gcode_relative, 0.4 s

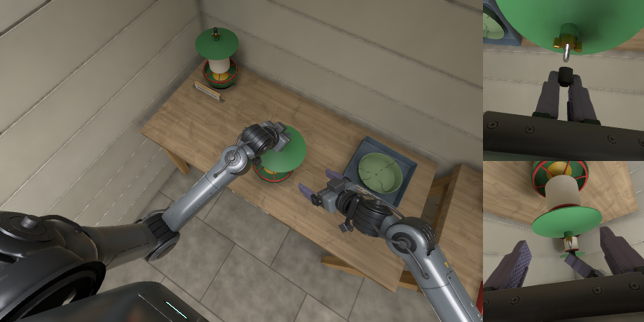R 498 -66 343, 35 61 -70, -86 50 0, 94. L 595 102 339, 68 -18 -71, 25 97 0, 17. Base. Camera 207 30 1016, 31 19 -93, 54 -84 0

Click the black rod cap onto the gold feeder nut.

T2 G91 G1 X1.7 Y-0.1 Z-1.8 A0.0 B0.0 C0.0 S0.0
